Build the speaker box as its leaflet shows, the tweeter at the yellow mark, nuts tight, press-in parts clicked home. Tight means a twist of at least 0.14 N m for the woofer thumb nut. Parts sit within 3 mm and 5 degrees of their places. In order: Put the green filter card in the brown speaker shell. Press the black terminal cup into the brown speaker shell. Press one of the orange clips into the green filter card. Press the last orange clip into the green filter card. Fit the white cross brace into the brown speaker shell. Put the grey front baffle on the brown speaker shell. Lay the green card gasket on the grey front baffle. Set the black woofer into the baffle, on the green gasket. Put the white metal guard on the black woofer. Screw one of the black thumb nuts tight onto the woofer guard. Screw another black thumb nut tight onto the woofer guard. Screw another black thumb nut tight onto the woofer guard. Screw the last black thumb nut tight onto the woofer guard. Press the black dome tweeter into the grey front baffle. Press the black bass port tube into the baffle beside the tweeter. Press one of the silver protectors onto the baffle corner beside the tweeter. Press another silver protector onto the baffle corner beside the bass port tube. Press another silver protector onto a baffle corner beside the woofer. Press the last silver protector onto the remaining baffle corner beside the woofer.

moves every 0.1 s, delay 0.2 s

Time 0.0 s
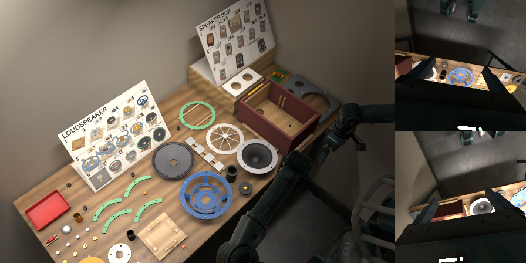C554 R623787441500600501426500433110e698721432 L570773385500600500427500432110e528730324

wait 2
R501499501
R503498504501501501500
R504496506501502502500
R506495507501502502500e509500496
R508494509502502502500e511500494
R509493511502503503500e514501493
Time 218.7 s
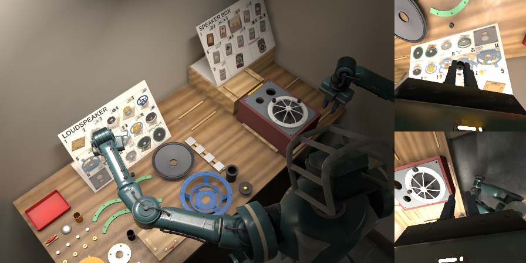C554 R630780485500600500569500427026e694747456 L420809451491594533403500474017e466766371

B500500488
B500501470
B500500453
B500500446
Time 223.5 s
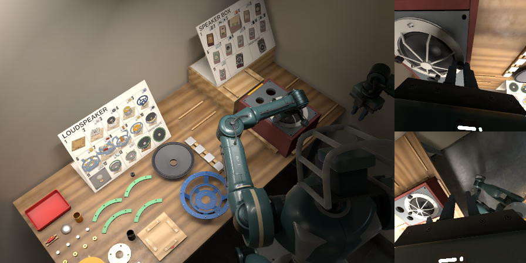C554 R654780477500600500552500415026e711747436 L585817500482594530414500449017e530761445

hold
L500501500500500499510
L500501500500500499507
L500500500500500500500
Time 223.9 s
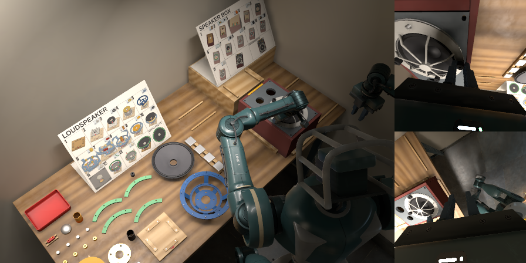C554 R654780477500600500552500415026e711747436 L585818500483594530414501449021e530762445

hold
hold
L500500500497500498500
L500501500493500496500
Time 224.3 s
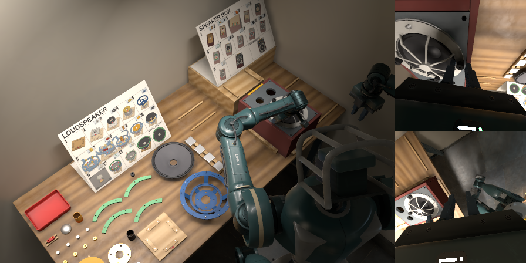C554 R654780477500600500552500415026e711747436 L585818500483594530414501449024e530762445

L499501501489500494500
L500501501487500493500
L500500500487500493500
L500500500487501493500
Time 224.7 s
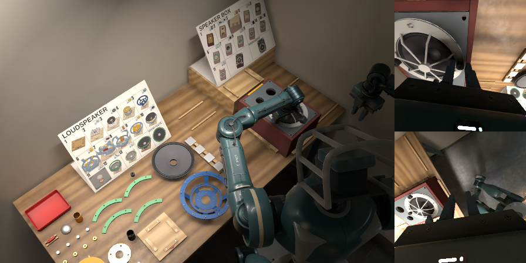C554 R654780477500600500552500415026e711747436 L585818500491598516414500449024e530764446

L500500500490501494500
L500501500493500495500
L500500500496500498500
L500500500
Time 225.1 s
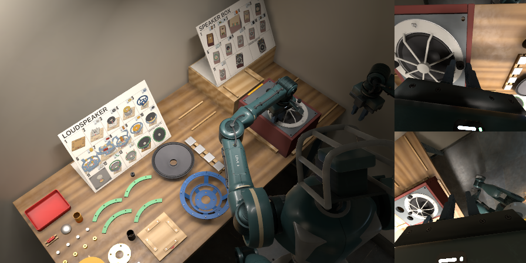C554 R654780477500600500552500415026e711747436 L585818500500600501414501449024e532767446

L501500500500500500500
L500500500
L499500500500496500500
L499500500500481500500e501496501
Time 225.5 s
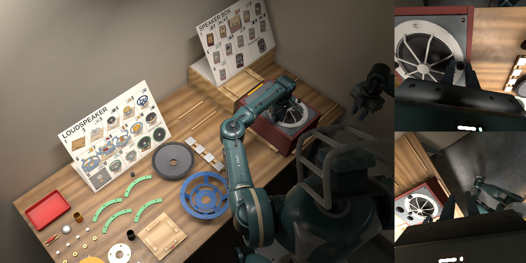C554 R654780477500600500552500415026e711747436 L585818500500600500414500450024e533767446

L500500500500465500500
L500500500500456500500
L500500500500455500500
L500500500500455500500
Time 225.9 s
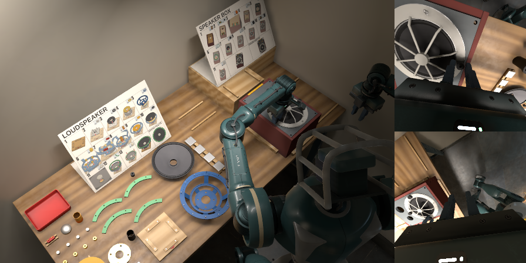C554 R654780477500600500552500415026e711747436 L585818500500600500443500418024e533766446

L500500500500455500500e499497499
L500500500500455500500
L500500500500458500500
L500501500500474499500
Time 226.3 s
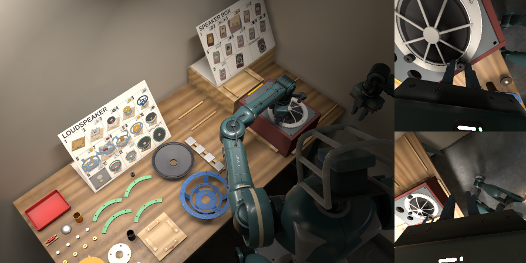C554 R654780477500600500552500415026e711747436 L585818500500600500508500400024e533766446

hold
L500500500500499500500
hold
L500500500500500500490
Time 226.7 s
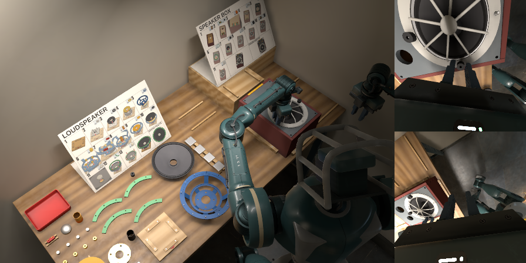C554 R654780477500600500552500415026e711747436 L585819500500600500531500405024e532766446

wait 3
L500500500500500500494
hold
hold
L500500500500523500500
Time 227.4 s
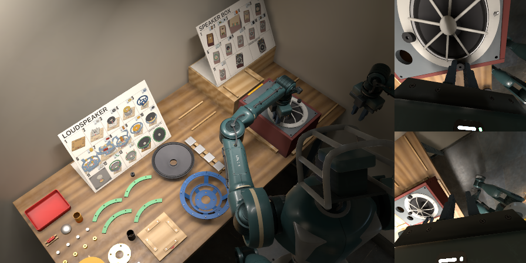C554 R654780477500600500552500415026e711747436 L585819500500600500531500405017e532766446

L500500500500547500500e502498501
L500500500500556500500
L500500500501556500500
L500500500501556500500
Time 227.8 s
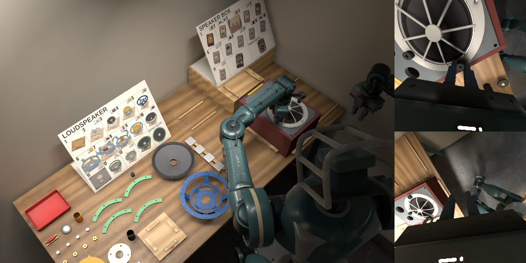C554 R654780477500600500552500415026e711747436 L585819500500600500477500403017e533766446

L500500500501556501500e500500500
L500500500500556501500
L500500500500557500500
L500500500500556500500e499499499
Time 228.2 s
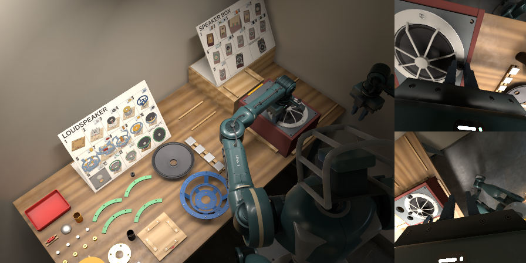C554 R654779477500600500552500415026e711747436 L585819500500600500412500452017e533767446

L500500500500556500500
L500500500500557500500
L500500500501557500500e499498500
L500500500501557500500
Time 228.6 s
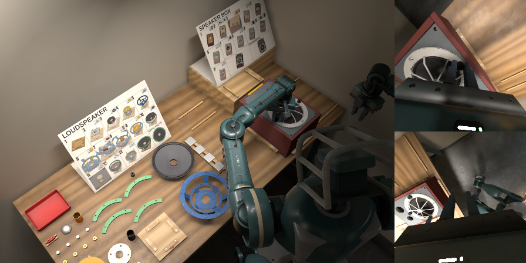C554 R654780477500600500552500415026e711748436 L585819500500600500402500522017e533767446

L500500500501555501500
L500500500500556501500
L500500500500556500500
L500500500500556500500e499498499
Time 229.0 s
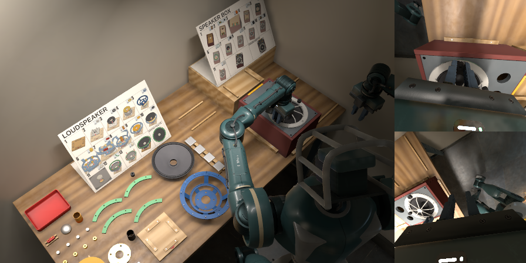C554 R654780477500600500552500415026e711747436 L585819500500600500451500587017e533767446

L500500500501557500500
L500500500501557500500
L500500500500556500500
L500500500501556500500e499498500
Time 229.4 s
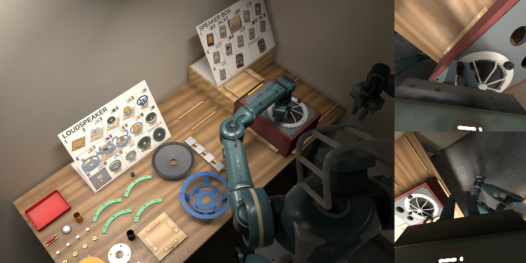C554 R654780477500600500552500415026e711747436 L585819500500600500542500591017e533767446

L500500501501556500500
L500500500501556501500
L500500500501556500500
L500500500500556500500e500498500
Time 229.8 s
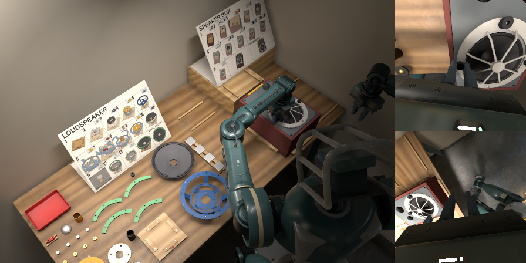C554 R654780477500600500552500415026e711747436 L585819500500600500596500529017e533767446

L500500500500553500500
L500500501500533500500
L500500501500513500500
hold
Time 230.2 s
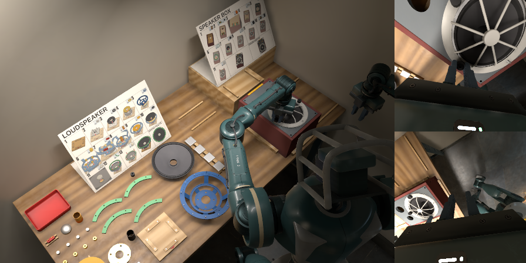C554 R654780477500600500552500415026e711747436 L585819500500600500592500461017e533767446

hold
L500500500500499500510
L500500500501499500506
hold
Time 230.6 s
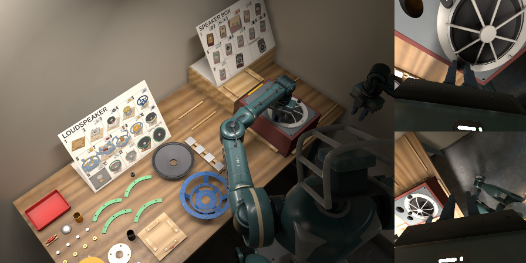C554 R654780477500600500552500415026e711747436 L585819500500600500591500459022e533767446

L500499500500500500500
L500500500500496500500
L500500500500477500500
L500500500499456500500
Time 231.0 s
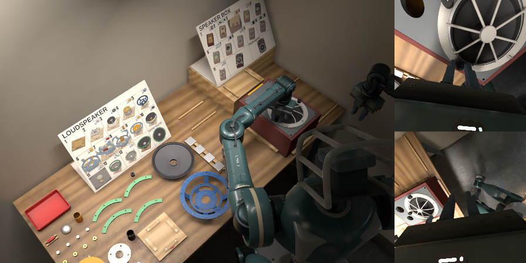C554 R654780477500600500552500415026e711747436 L585819500500600500592500462023e532767446

L500500500499446500500e502498500
L500501500500444500500
L500500500500444500500
L500499500500444500500
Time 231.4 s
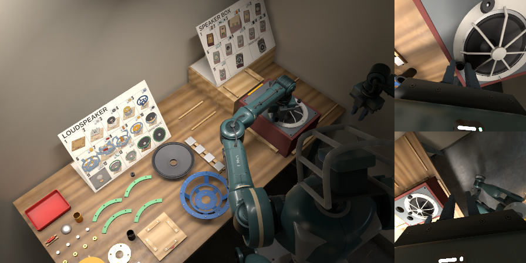C554 R654780477500600500552500415026e711747436 L585819500500600500594500533023e533767446

L500500500500444500500e499498499
L500500500500444499500
L500500500500444499500
L500500500499444500500e502497500
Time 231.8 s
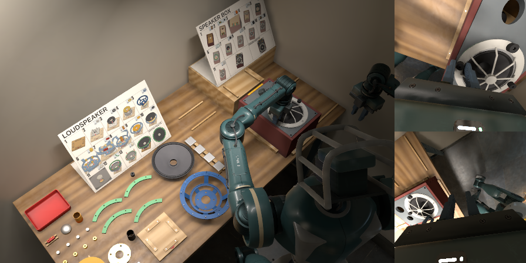C554 R654780477500600500552500415026e711747436 L585819500500600501539499592023e532767446

L500500500499444500500
L500499500500444500500
L499501500500444500500
L500501500499444499500
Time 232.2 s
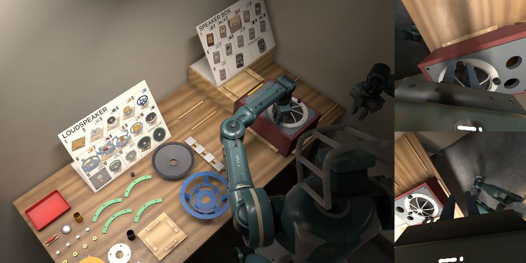C554 R654780477500600500552500415026e711747436 L585819500500600500458500591023e533767446

L500500500499444499500e500498500
L500499500500444500500
L500499500500444500500
L500501500500444500500
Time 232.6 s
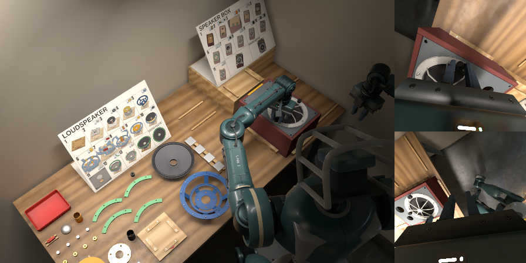C554 R654780477500600500552500415026e711747436 L585819500500600500404500529023e533767446

L500501500500444500500e500499500
L500500500500443500500
L500499500500444499500e499498500
L500500500499444499500
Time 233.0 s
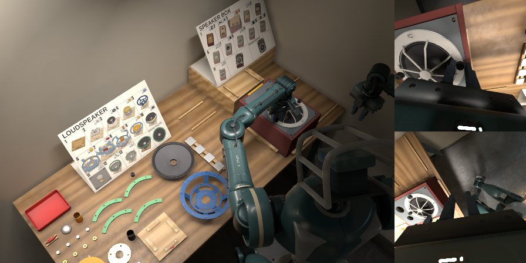C554 R654779477500600500552500415026e711747436 L585819500499600500415500448023e533767446

L500500500499444500500e500498499
L500500500500444500500
L500500500500444500500
L500500500500449500500e499499499
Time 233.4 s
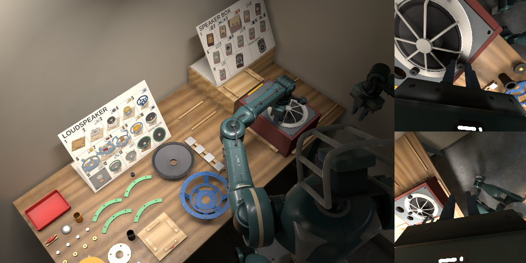C554 R654779477500600500552500415026e711747436 L585819500500600500482500402023e533766446

L500500500500467500500
hold
hold
hold
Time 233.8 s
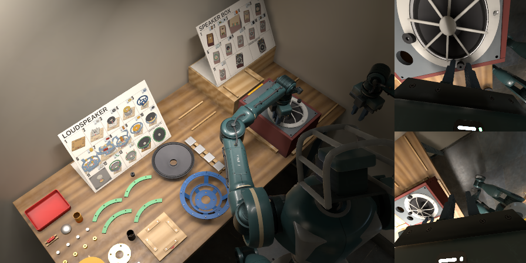C554 R654780477500600500552500415026e711747436 L585819500500600500531500405023e533766446

L500500500500500500491
hold
hold
L500500500500500500495
hold
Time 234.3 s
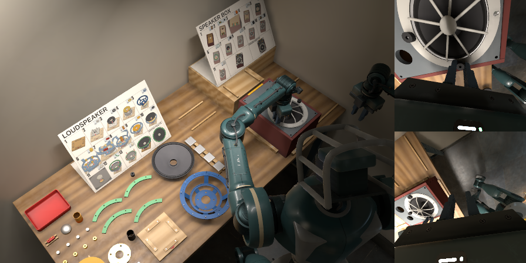C554 R654780477500600500552500415026e711747435 L585819500500600500531500405017e533766446

hold
L500500500500513500500
L500500500500535500500
L500500500500550500500e499499499
L500500500500555500500
L500500500500556500500
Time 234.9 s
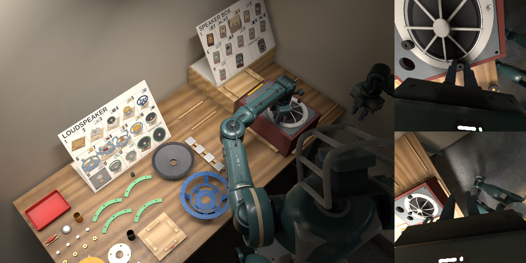C554 R654780477500600500552500415026e711747436 L585819500500600500497500400017e533766446

L500500500500557500500
L500500500501556500500e499498500
L500500500501557500500
L500500500500556500500
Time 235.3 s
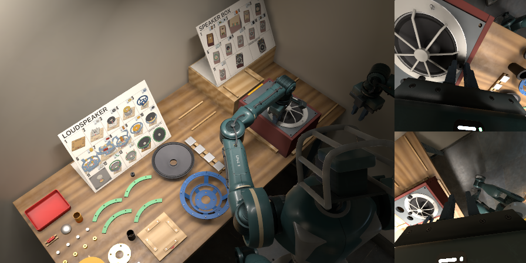C554 R654780477500600500552500415026e711747436 L585819500500600500424500435017e533766446

L500500500500556500500
L500500500500556500500e499499499
L500500500501557500500
L500500500501556500500
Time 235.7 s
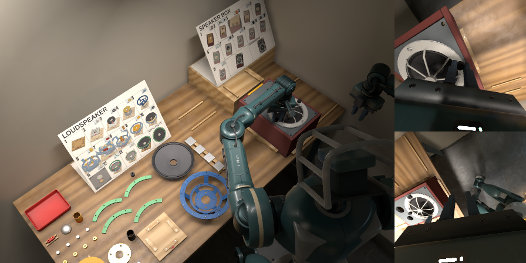C554 R654780477500600500552500415026e711747436 L585819500500600500401500512017e533767446

L500500500500556501500
L500500500500556501500e502499500
L500500500501555500500
L500500500501556500500
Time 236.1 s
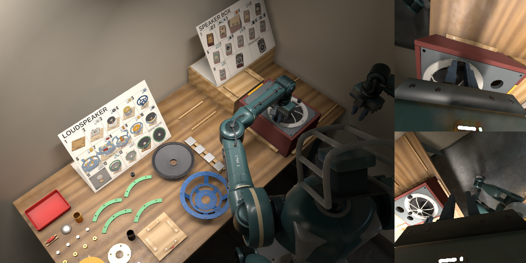C554 R654780477500600500552500415026e711747436 L585819500500600500443500582017e533767446

L500500500501556500500e499499500
L500500500501556500500
L500500500501556501500
L500500500501556501500
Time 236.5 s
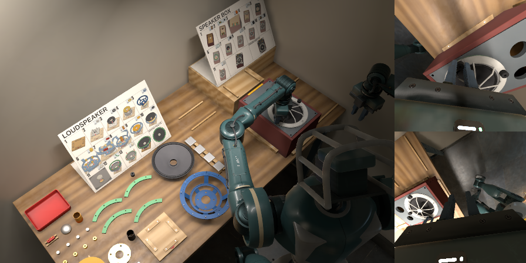C554 R654780477500600500552500415026e711747436 L585819500500600500523500597017e533767446

L500500500500556500500e499498499
L500500500500556500500
L500500500500557500500
L500500500500556500500
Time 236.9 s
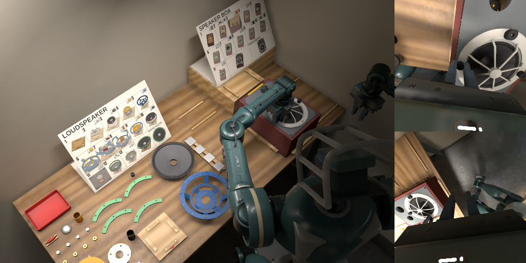C554 R654779477500600500552500415026e711747436 L585819500500600500587500549017e533767446

L500500500501556500500e499498500
L500500500501544500500
L500500500500521500500
L500500500500505500500
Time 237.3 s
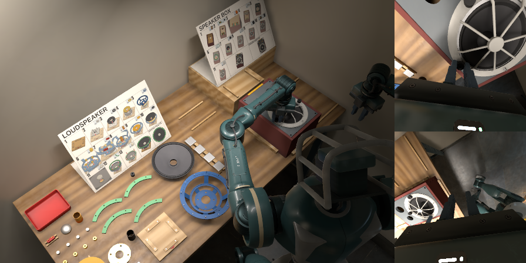C554 R654780477500600500552500415026e711747436 L585819500500600500595500469017e533767446

hold
hold
L500500500500500500510
L500500500500500500506
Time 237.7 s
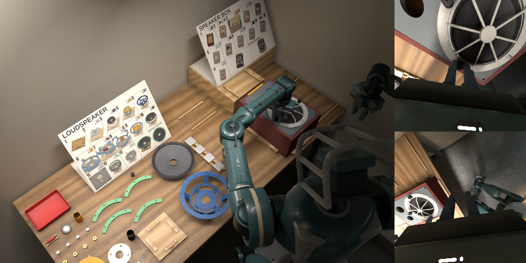C554 R654780477500600500552500415026e711747436 L585819500500600500592500460017e533767446

hold
hold
L500499500500488500500
L500499500500465500500
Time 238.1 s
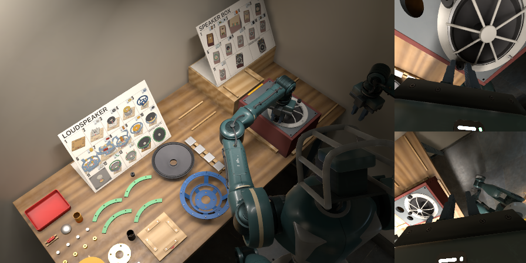C554 R654780477500600500552500415026e711747436 L585819500500600500591500460023e533767446

L500500500500449500500
L500501500500445500500e500497500
L500501500500444500500
L500500501500443500500
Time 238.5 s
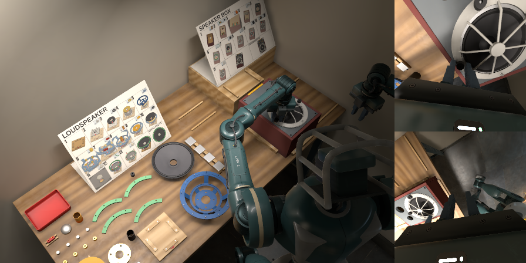C554 R654779477500600500552500415026e711747436 L585819500500600500597500522023e533767446

L500500500499444499500
L500500500499444499500
L499500500500444500500e500496500
L500500500500443500500
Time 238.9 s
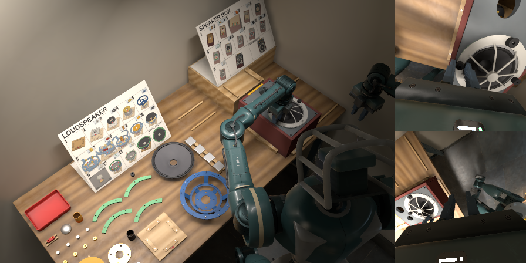C554 R654780477500600500552500415026e711747436 L585819500500600500549500587023e533768446

L500499500500444500500
L500500500499444500500
L500500500499444500500
L500500500500444499500e500498501
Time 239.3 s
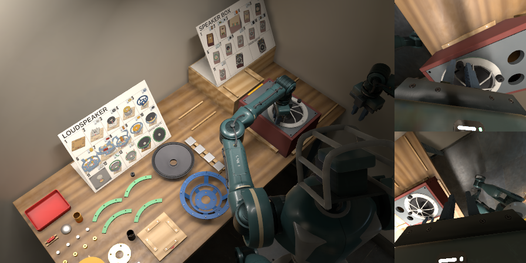C554 R654779477500600500552500415026e711747436 L585819500500600500467500595023e533767446

L500500500500444500500
L500500500500444500500
L500500500500444500500e500500500
L500500500500444499500
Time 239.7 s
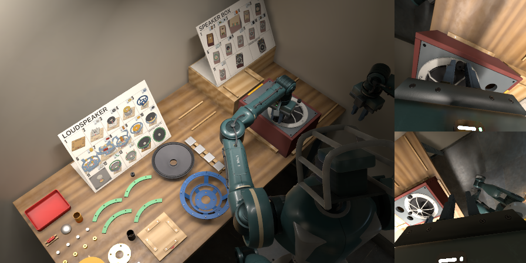C554 R654780477500600500552500415026e711747436 L585819500500600500408500539023e533767446

L500500500500444499500e499498500
L500500500499444500500
L500499500499444500500
L500500500500445500500e499497499
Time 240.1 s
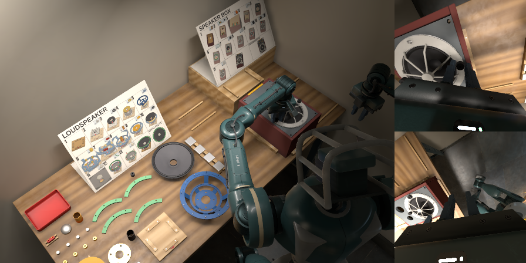C554 R654780477500600500552500415026e711747436 L585819500500600500410500457023e533766446

L500501500500443500500
L500500500500443500500
L500500500500444499500
L500500500500445499500e497498499
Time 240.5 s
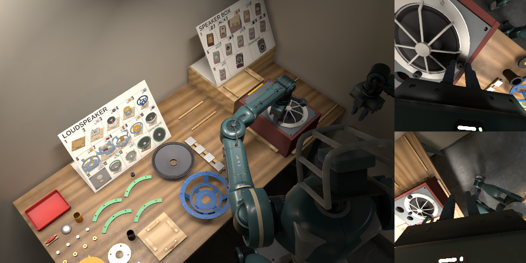C554 R654780477500600500552500415026e711747436 L585819500500600500471500404023e533766446

L500500500500456500500
L500500500500478500500
hold
hold
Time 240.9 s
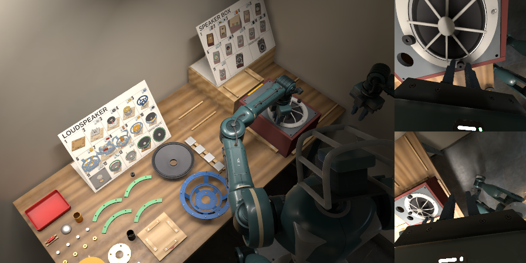C554 R654780477500600500552500415026e711747436 L585819500500600500530500405023e533766446

hold
L500500500500500500491
hold
hold
L500500500500500500494
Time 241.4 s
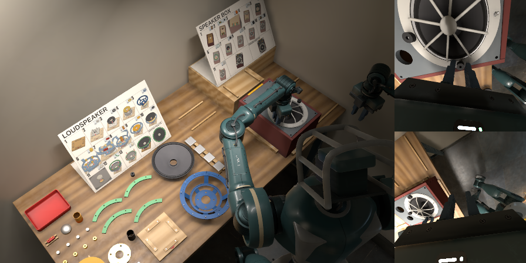C554 R654780477500600500552500415026e711747436 L585819500500600500531500405018e533766446

L500500500500513500500
L500500500500535501500
L500500500500550501500
L500500500501555500500e499498500
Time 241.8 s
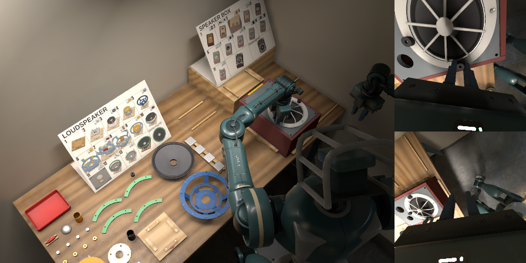C554 R654780477500600500552500415026e711747436 L585819500500600500507500400017e533766446

L500500500501556500500
L500500500500556500500
L500500500500556500500
L500500500500556500500e499499499
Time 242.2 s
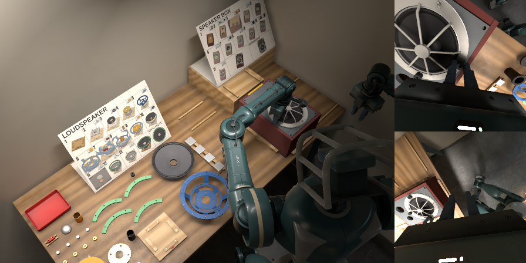C554 R654780477500600500552500415026e711747436 L585819500500600500431500427017e533766446

L500500500500556500500
L500500500501557500500
L500500500501556500500
L500500500500556501500e502498500
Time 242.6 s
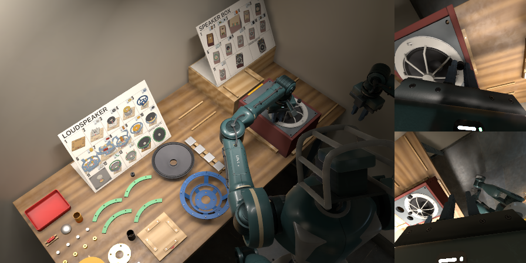C554 R654780477500600500552500415026e711747436 L585819500500600500400500503017e533767446

L500500500500556501500
L500500500501556500500
L500499500501556500500
L500499500500557500500e499499499
